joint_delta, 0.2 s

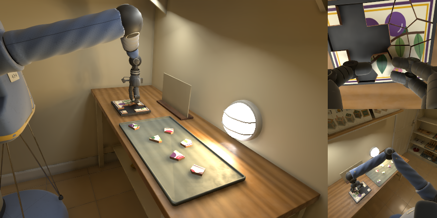R joints 109 -1 -110 89 -70 19 89, 724 211 49, 1 0 -100, -2 100 0, 35, tips 0 -31 159, 15 26 160, -15 27 160. Torso joints 515. Base. Camera 472 -1061 519, 32 87 -37, 95 -31 7

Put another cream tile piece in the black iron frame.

R497501499501502496499485t500506498i500495499m500495499 B500500500
